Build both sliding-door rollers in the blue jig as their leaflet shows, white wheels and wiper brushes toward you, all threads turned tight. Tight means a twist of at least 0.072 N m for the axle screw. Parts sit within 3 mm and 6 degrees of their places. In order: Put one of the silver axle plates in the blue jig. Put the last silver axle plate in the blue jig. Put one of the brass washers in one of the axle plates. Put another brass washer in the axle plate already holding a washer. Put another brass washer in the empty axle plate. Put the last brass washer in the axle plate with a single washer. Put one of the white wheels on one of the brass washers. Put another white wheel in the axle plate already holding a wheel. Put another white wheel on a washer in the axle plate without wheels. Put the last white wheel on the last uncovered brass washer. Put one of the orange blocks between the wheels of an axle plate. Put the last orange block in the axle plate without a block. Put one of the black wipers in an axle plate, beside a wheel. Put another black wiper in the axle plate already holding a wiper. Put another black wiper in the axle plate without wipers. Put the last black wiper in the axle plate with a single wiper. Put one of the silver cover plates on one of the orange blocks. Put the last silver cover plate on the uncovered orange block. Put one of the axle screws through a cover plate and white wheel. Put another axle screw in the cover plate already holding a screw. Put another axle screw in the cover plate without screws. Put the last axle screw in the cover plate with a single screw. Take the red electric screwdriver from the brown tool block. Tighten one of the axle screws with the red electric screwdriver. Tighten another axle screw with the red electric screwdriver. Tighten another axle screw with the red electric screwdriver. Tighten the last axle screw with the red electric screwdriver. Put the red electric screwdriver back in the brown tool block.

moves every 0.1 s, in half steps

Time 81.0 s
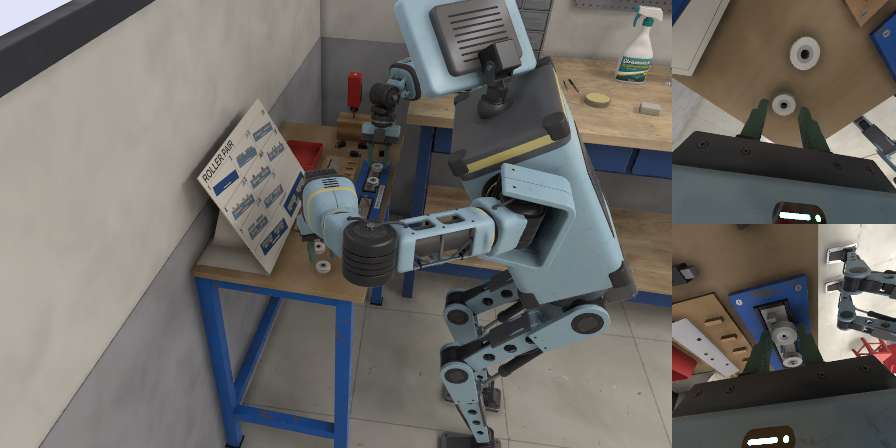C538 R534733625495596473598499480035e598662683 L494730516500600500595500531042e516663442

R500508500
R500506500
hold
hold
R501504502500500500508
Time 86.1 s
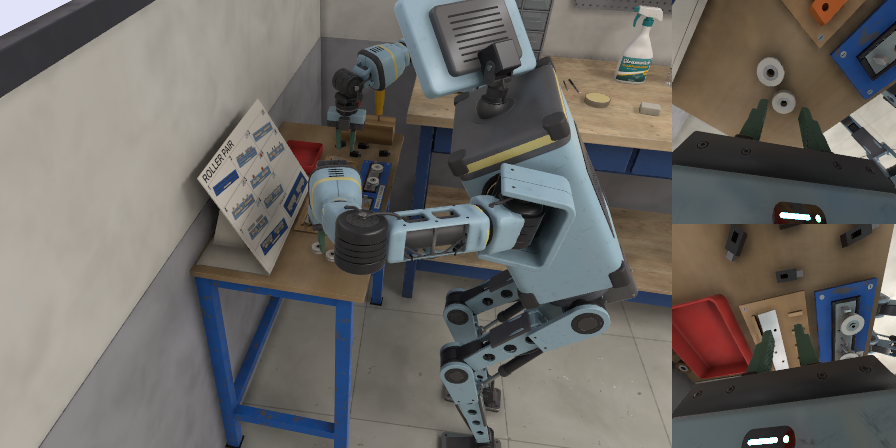C538 R509724637500600500598500481029e576653673 L500730526501600500595499530044e513663450

hold
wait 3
L500512500
L500524500501500502500e498504507
L500530500
L500524500
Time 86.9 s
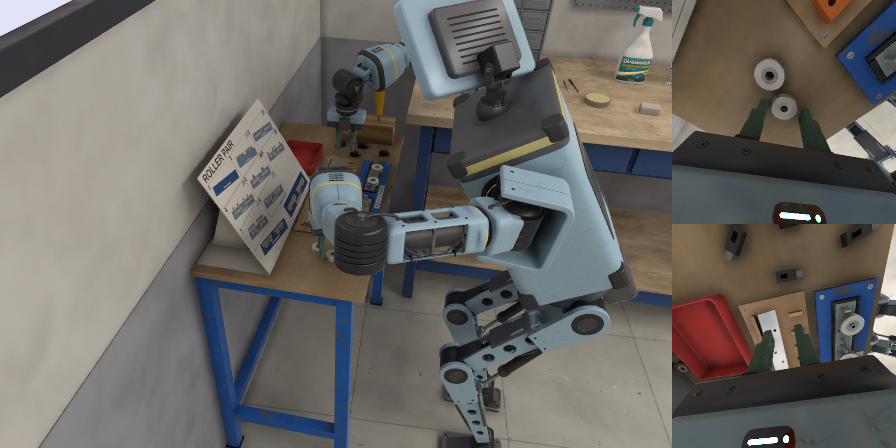C538 R509724637500600500598500481029e576654673 L500735526500600501595500530044e513664451

L501518502500498500500
L500514500
L500506500
hold
L500500500500500500489
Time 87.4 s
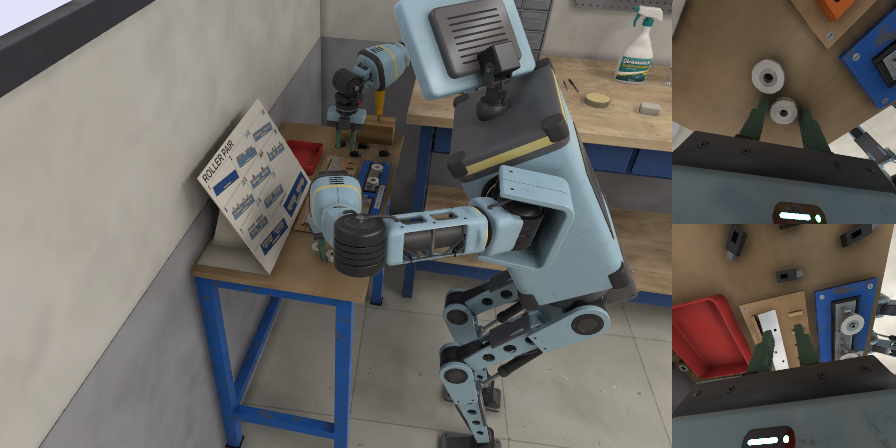C538 R509724637500600500598500481029e576653673 L500737526500600500595500531044e512666451

hold
hold
hold
L500498500
L500484500
L501468502
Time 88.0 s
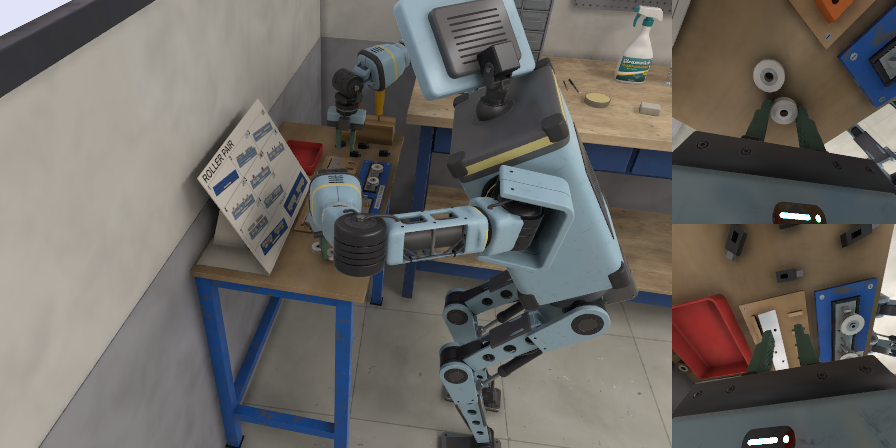C538 R509724637500600500598500481029e576653673 L500735526500600500595500531035e513665451

L503458507
L510458515500502500500
L519466531500512500500
L529476549500522500500
L539486568500528500500
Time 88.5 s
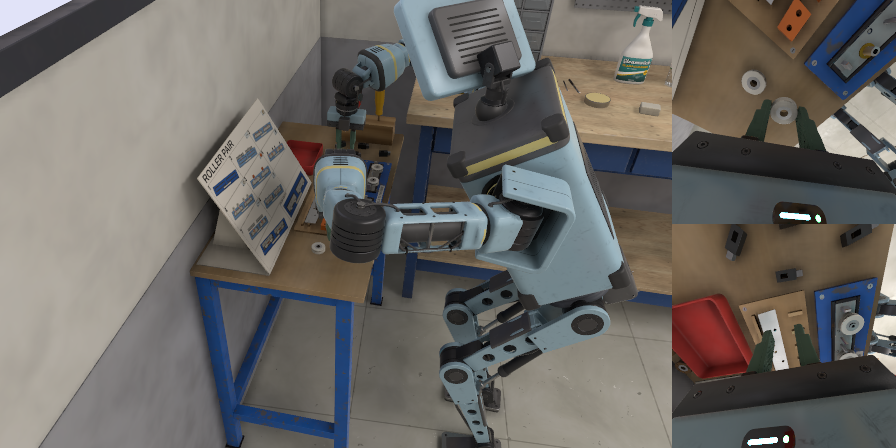C538 R509724637500600500598500481029e576653673 L505726534500600501598500521035e511661456

L548494582500528500500e485488584
L552498587500528500500
L550498585500528500500
L543502570500528500500
L532502553500528500500
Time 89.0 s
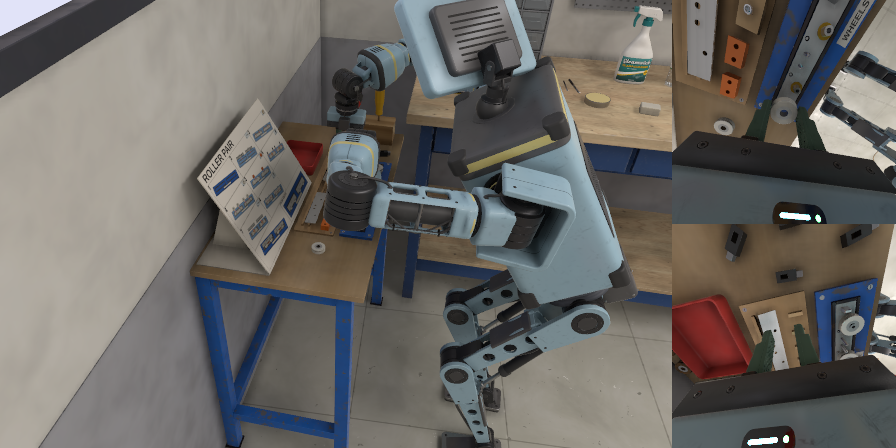C538 R509724637500600500598500481029e576653673 L517726555500600500600500494035e508660478

L522508537500528500500
L513512523502526499500
L506512511502516499500
L502510503
L500506500
